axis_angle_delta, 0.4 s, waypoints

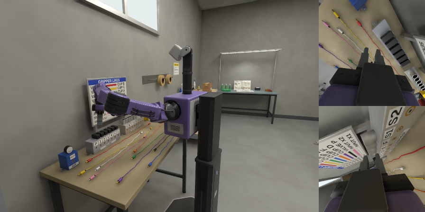R 561 -108 125, 54 81 -23, -26 -10 -96, 22. L 459 392 211, 10 9 -99, 77 -64 2, 22. Base. Camera -390 943 521, 56 -80 -22, -82 -57 -2

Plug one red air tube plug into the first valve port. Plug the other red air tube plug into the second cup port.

right position: -0.5 -2.9 0.2; rotation: -0.40 0.87 0.27 29.1
left position: -1.2 2.6 -2.6; rotation: 0.13 -0.10 0.99 14.5
base: 0.0 0.0 0.0
